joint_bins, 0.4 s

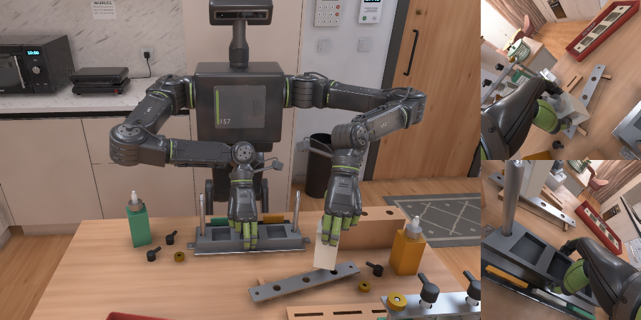R joints 84 17 -103 117 -138 88 -76, 412 14 31, -1 0 -100, 100 2 -1, 61, tips 16 8 124, 24 84 125, 7 84 125, -10 43 56, -22 42 51. L joints 96 52 -95 106 70 -60 42, 538 192 140, -1 0 -100, -96 30 1, 44, tips 15 -16 124, 24 -74 125, 7 -75 125, -10 -43 56, -22 -42 50. Torso joints 465. Base. Camera 1160 -41 664, -88 4 -47, 4 100 0

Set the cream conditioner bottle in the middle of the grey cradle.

130 128 130 129 131 129 127 191 128 105 130 129 143 129 128 143 130 128 128 129 128 128 128 128 128 128 128 128 128 128 77 128 128 128 128 128 128 128 128 128 128 128 128 128 128 128 128 128 128 128
